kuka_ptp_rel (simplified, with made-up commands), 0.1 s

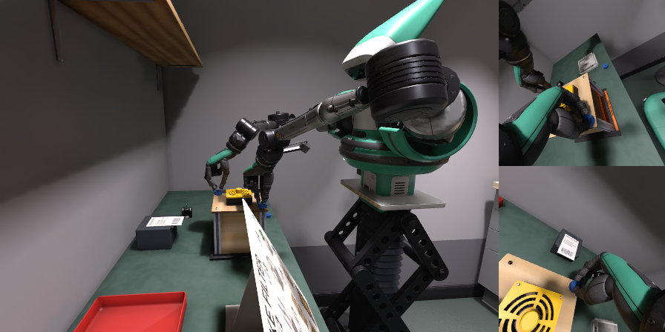R joints 82 39 -86 106 47 -82 78, 520 -98 193, -1 0 -100, 99 -16 -1, 8, tips 15 36 124, 23 58 126, 6 59 126, -10 40 66, -21 39 60. L joints 111 48 -119 120 99 -34 -9, 379 36 186, 1 0 -100, -27 96 0, 8, tips 15 -35 125, 24 -59 126, 6 -58 124, -10 -40 66, -21 -39 60. Torso joints 365. Base. Camera 473 798 450, -7 -98 -21, -100 7 0

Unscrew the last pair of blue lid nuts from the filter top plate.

R: PTP_REL {A1 -0.48, A2 -1.24, A3 -0.24, A4 -0.81, A5 -0.63, A6 -2.24, A7 3.60}
R: GRIP(7.6)
L: PTP_REL {A1 -0.97, A2 0.64, A3 1.58, A4 1.49, A5 -5.70, A6 -2.04, A7 8.03}
L: GRIP(7.2)
SET_torso({t1 1.4})
